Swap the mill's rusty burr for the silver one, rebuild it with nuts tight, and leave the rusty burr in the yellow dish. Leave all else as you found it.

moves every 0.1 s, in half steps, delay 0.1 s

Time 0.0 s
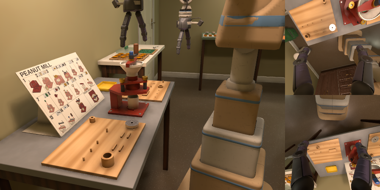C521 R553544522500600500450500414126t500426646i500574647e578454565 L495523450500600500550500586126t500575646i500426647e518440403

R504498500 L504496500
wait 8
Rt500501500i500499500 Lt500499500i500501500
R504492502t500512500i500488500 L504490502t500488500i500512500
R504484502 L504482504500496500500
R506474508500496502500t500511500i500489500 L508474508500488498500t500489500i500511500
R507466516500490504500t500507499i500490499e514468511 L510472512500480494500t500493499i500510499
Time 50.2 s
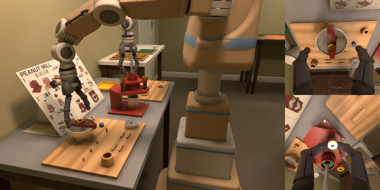C521 R485571515500600500578500563020t500481645i500518646e518472550 L441588432510599497525500597126t500572646i500429647e482493417

R502496501500388500500e500502498
R502496501500388500500e500502498
R504496501500388500500e500504498
R505496503500388500500
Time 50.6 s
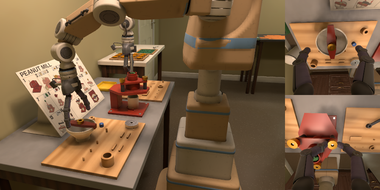C521 R485571515500600500507500600020t500481645i500518646e518472550 L441588432510599497525500597126t500572646i500429647e482493417

R503496503500386500500e501496498
R502496501500386500500
R503496503500388500500
R503496503500394502500
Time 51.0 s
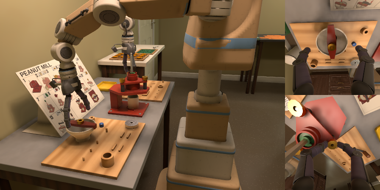C521 R485571515500600500431500573020t500481645i500518646e519469548 L441588432510599497525500597126t500572646i500429647e482493417

R503496503498432500500
R503496503500476500500
hold
hold
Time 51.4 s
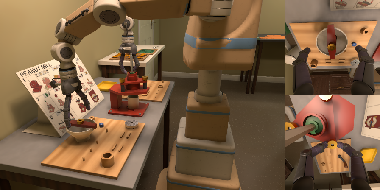C521 R485571515500600500408500539020t500481646i500518646e520467547 L441588432510599497525500597126t500572646i500429647e482493417

Rt500510496i500486495
R503496503500508500500t500504499i500495499
R503496503500528500500t500499500i500501500
R503496503500552500500t500497500i500503500
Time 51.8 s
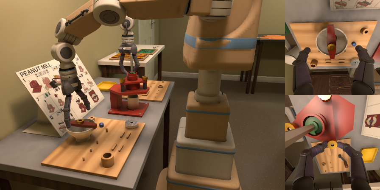C521 R485571515500600500412500547022t500480646i500519646e520468547 L441588432510599497525500597126t500572646i500429647e482493417

R502498501498578500500t500496500i500504500
R504498499498600500500
R504498501500610500500
R502498501500612500500
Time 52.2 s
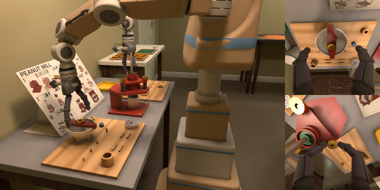C521 R485571516500600500461500592029t500477646i500522646e518472551 L441588432510599497525500597126t500572646i500429647e482493417

R502498500500612500500t500499500i500501500
R504498501502612500500
R504498501502614500500t500499500i500501500
R504498501500614500500i500501500
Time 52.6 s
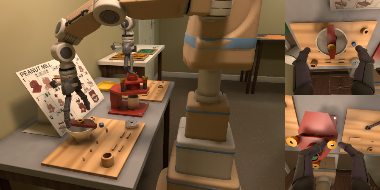C521 R485571515500600500543500590031t500476646i500523646e517477553 L441588432510599497525500597126t500572646i500429647e482493417

R502498501500612500500i500501500
R502498501500614500500e498514499
R504498501500610500500
R504496501500610500500e500504498
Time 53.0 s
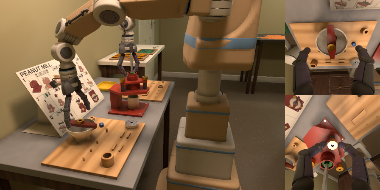C521 R485571515500600500596500529032t500475646i500524646e516481555 L441588432510599497525500597126t500572646i500429647e482493417

R503498503500610500500e501494494
R502496501500612500500
R504498501500614500500e499504496
R504498501500604500500e500502498
